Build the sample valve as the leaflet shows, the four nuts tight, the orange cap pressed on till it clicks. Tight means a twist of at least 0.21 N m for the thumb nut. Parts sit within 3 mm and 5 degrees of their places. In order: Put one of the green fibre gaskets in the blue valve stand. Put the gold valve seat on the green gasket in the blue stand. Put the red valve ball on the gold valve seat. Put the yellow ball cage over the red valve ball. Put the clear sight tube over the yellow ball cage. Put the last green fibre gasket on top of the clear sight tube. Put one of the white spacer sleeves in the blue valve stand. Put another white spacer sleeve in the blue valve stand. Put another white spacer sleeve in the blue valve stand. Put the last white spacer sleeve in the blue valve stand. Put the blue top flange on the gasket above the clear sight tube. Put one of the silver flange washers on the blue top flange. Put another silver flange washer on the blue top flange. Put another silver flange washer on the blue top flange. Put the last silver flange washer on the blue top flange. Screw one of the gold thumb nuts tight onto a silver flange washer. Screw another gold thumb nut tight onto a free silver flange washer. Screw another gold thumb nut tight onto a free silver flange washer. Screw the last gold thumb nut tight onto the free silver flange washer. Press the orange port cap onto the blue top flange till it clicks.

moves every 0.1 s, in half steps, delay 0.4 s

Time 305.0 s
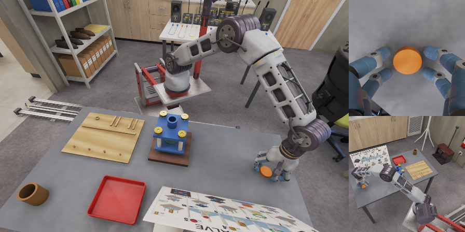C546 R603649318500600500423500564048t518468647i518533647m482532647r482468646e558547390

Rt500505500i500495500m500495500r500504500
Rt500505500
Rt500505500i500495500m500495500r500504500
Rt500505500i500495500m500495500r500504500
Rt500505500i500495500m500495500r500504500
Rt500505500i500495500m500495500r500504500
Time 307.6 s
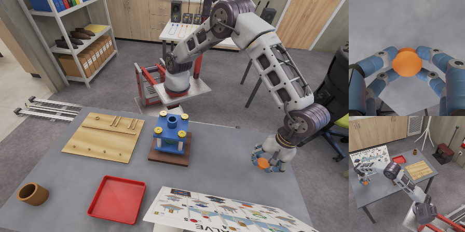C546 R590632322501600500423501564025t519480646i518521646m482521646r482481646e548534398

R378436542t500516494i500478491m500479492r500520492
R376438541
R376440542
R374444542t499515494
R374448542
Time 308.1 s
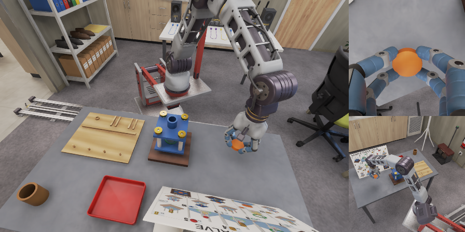C546 R560615331500600500423500564024t519480646i518520646m482520646r482481646e531518414

R374454542
R379460540
R394470536
R411480529
R436496521
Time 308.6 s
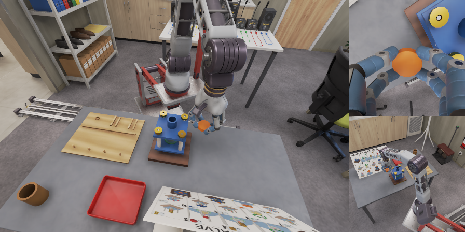C546 R528601341500600499423500564023t519481646i518520646m482520646r482481646e518510430

R457508514
R479508507
R492504503500500500500
hold
hold
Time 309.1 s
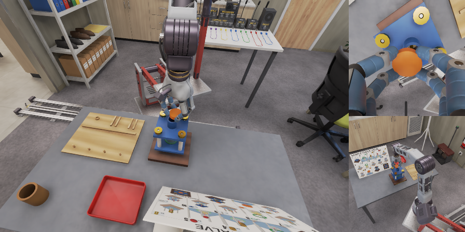C546 R507598348500600500423500564023t519481646i518520646m482520646r482481646e513508437

hold
R501502498
R501504498
R500508500t499516494i501479492m501480493r501519493
R501508503i501479492m501480493r501519493
R500510500t499516493i501479491m501480492r501519492
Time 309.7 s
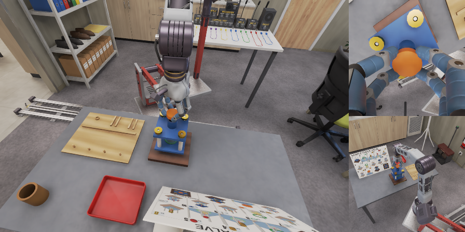C546 R506598348500600500423500564023t519481646i518520646m482520646r482481646e512508437

R500508500i501478491m501479492r501519492
R500510500i501478491m501479492r501519492
R500508500i501478492m501479492r501519493
R500512500i501478492m501479492r501519493
R500512500i501478492m501479492r501519493
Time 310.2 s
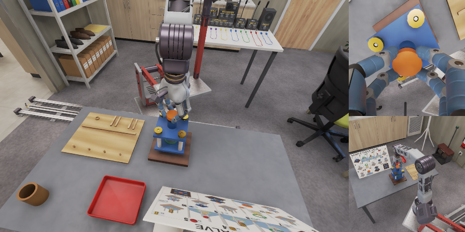C546 R506600348500600500423500564023t519481646i518520646m482520646r482481646e512508436

R500512500i501478492m501479492r502518493
R500512500i502478492m502479492r502518493
R500512500i502478491m502479492r502518493
R500512500i502478491m502479492r502518493
R500510500i502478491m502479492r502518493
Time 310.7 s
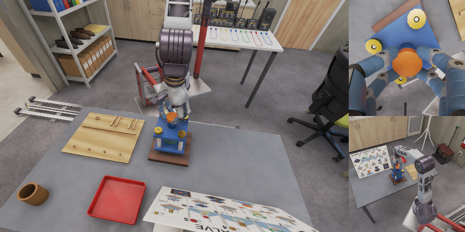C546 R506603348500600500423500564023t519481646i518521646m482520646r482481646e512508435

R500512500i502478491m502479492r502518493
R500512500i502478491m502479492r502518493
R500500500i502478491m502479492r502518493
Ri502478492m502479492r502518494
Ri502478492m502479492r502518494
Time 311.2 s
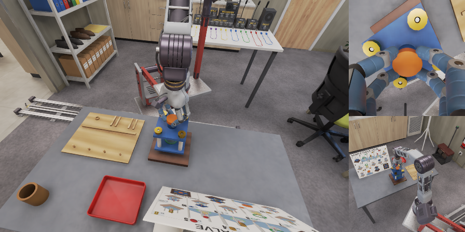C546 R506606348500600500423500564023t519482645i518520646m482520646r482481646e512509434

Ri502478492m502479492r502518493
Ri502478492m502479492r502518493
Ri502478491m502479492r502518493
Ri502478491m502479492r502518493
R500504500i502478491m502479492r502518493
R500510500i502478491m502479492r502518493
R500514500i502478491m502479492r502518493
R500516500i502479492m502479492r502518494
R500516500i502479492m502479492r502518494
Rt498515494i502479492m502479492r502517494
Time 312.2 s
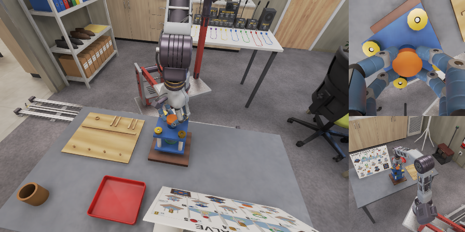C546 R506606348500600500423500564023t519482645i518520646m482520646r482481646e512509434

R500500500i502479492m502479492r502517494
Rt499514495i500478492r500519492
hold
hold
hold
hold
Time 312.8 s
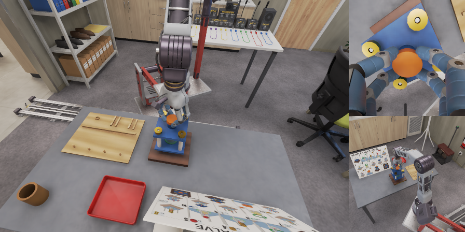C546 R506606348500600500423500564023t519481645i518520646m482520646r482481646e512509434

Rt499511496i500483494m500484494r500515494
Rt500504499i500494499m500494499r500505499
Rt500499500i500501500m500501500r500500501
Rr500499500
hold
Rt500499500i500500499m500500499r500499500
Rt500497500i500502500m500502500r500497500
Rt499492500i500507500m500507500r500492500
Rt499487500i500512501m500513501r500486500
Ri500511500m500513500r500489500
Ri500506500m500507500
Rt500499500i500502500m500502500
R500496500t500500501
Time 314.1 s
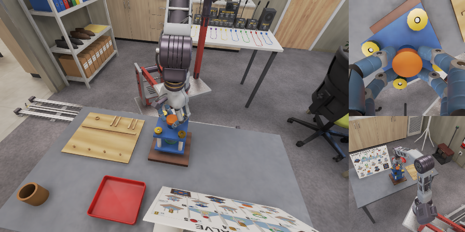C546 R506606348500600500423500564040t519472646i518528646m482528646r482473646e512509434

R500480500
R502458501
R502432505
R501416512
R501410521
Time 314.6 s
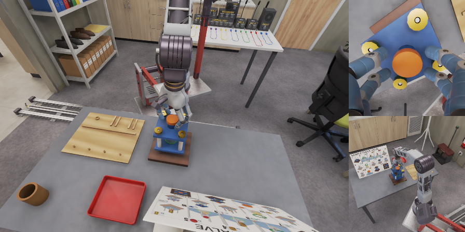C546 R506606348500600500423500564052t518466646i518534646m482535646r482466646e512509435

R503414529
R503424533
R503436533
R503452526
R504464520
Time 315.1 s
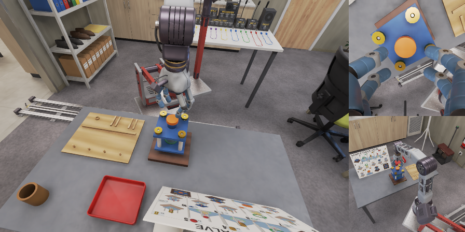C546 R507587351500600500423500564052t518466647i518534646m482534646r482466646e513507444

R502482510
hold
hold
hold
R500500500
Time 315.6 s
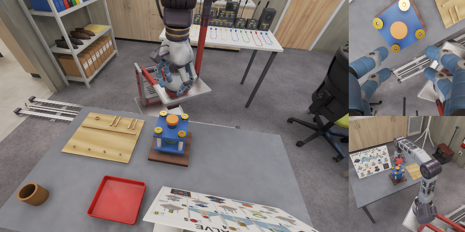C546 R507574358500600499423500564052t518466647i518534646m482534646r482466646e514505451

hold
hold
hold
hold
hold
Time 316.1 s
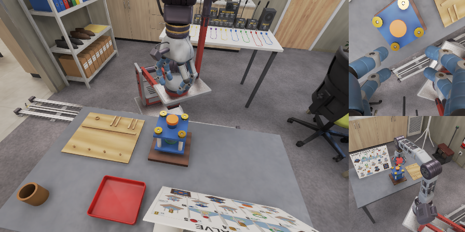C546 R507574358500600500423500564052t518466647i518534646m482534646r482466646e514505451

hold
hold
hold
hold
hold
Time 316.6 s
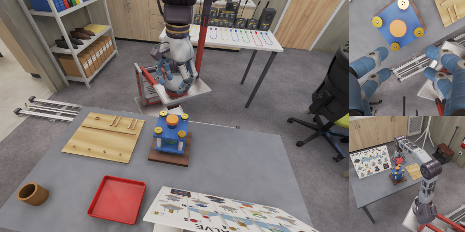C546 R507574358500600500423500564052t518466647i518534646m482534646r482466646e514505451

done
